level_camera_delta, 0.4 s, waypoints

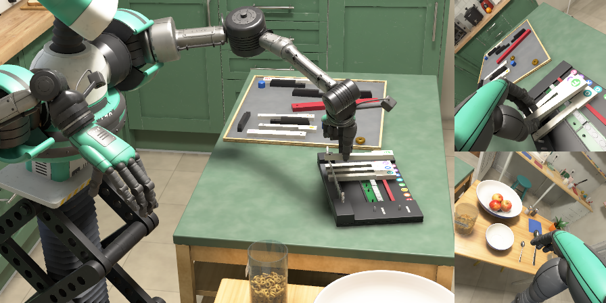R -207 645 1097, 1 100 0, 89 -1 -45, 96, tips 15 -12 123, 21 106 124, 4 106 125, -13 107 122, -28 104 102. L 242 829 1572, 2 100 3, -11 3 -99, 7, tips 15 -36 124, 23 -59 125, 6 -58 126, -10 -43 56, -22 -42 51. Base. Camera 915, -2 46 89, 100 4 0

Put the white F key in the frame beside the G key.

R499499500500501501500t500500500 L510522462499488499493t502483494i499508497m500508496r500500500l500500500 B500500500
